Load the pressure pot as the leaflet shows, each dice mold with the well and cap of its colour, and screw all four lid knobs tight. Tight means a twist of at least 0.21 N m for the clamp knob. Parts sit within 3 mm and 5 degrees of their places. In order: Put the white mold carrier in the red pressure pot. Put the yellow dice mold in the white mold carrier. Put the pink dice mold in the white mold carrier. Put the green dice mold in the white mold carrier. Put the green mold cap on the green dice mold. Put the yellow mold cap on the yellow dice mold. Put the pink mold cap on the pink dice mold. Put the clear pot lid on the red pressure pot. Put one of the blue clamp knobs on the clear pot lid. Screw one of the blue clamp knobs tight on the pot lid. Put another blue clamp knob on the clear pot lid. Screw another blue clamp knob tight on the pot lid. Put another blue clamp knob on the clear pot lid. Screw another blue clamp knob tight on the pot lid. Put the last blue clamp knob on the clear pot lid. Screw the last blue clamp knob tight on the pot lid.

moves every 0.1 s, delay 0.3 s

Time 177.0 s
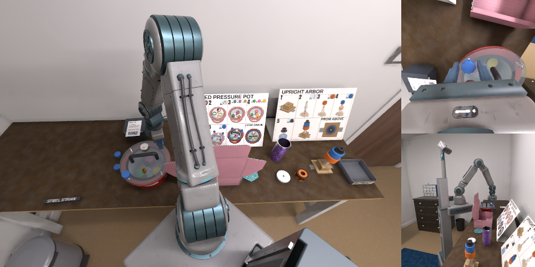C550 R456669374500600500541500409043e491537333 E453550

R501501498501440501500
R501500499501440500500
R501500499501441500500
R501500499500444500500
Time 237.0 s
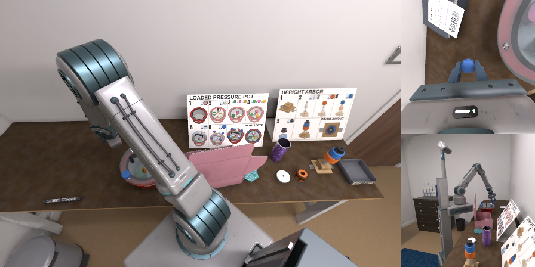C550 R402668379478591535561541432031e455543320 E453550

R517484493503462480500
R515488493499465482500
R514490493495467484500
R513492492492468486500
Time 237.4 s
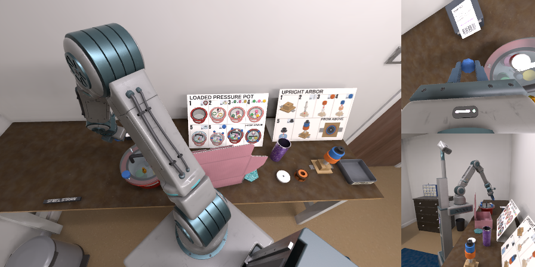C550 R410657376487591539597519488031e466535318 E453550

R512494491488467488500
R512496491486467489500
R511499491486469491500
R509503492487473494500
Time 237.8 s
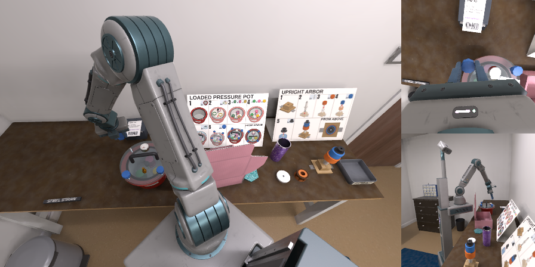C550 R415652373493596527593496536031e478534325 E453550

R506508494490481497500
R504511496494490499500
R502509497
R501504498500499500500
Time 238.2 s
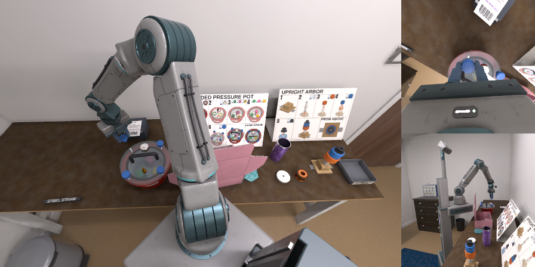C550 R420652370499600505568497573031e487539336 E453550

hold
hold
hold
hold
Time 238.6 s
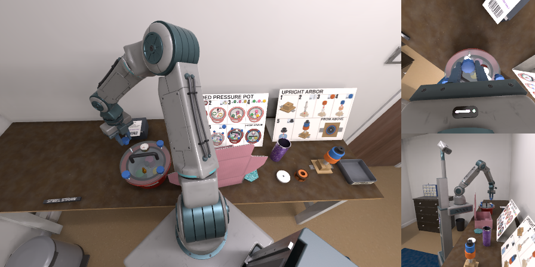C550 R420655369500600500561500579031e488542340 E453550

hold
R501505500
R502512501
R502521502
R502526502
R502523501
R501515499
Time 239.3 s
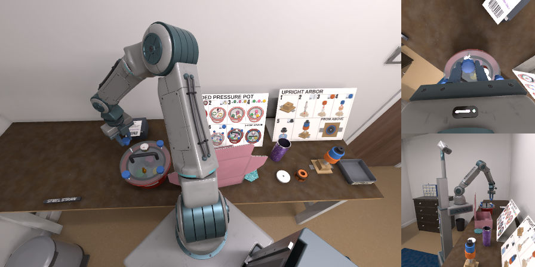C550 R421657369500600500561500579031e487543341 E453550

R501509499
R501507499
R501507499
R501506499
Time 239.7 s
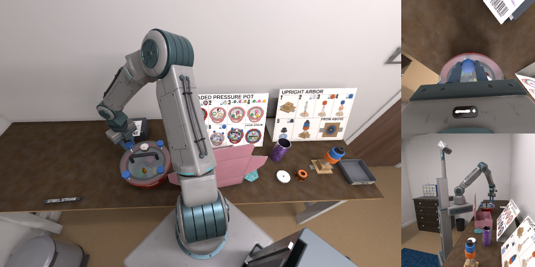C550 R421666370500600500561500579031e484548344 E453550

hold
hold
R502503500499521500500
R502503500499543500500
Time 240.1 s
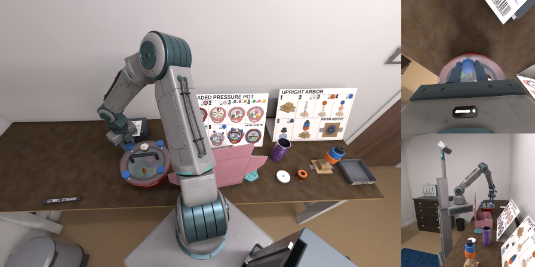C550 R421668370500600500561500579031e483549345 E453550

R502503500499556500500
R502503500499560500500
R502503500499561500500
R502503500499561500500
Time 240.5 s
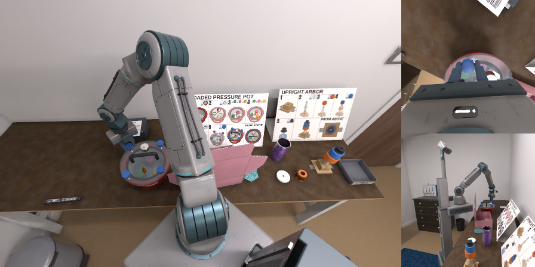C550 R421668370500600500582500558031e481547343 E453550

R502503500499562500500
R502503500499562499500
R502504500499561499500
R502504500499561500500
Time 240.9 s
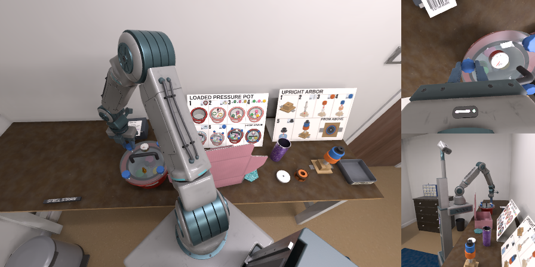C550 R421668370500600500597501475031e474544337 E453550

R502504500498562500500
R502504501498562499500
R502504501498562499500e474509490
R502504501498562500500e474509490
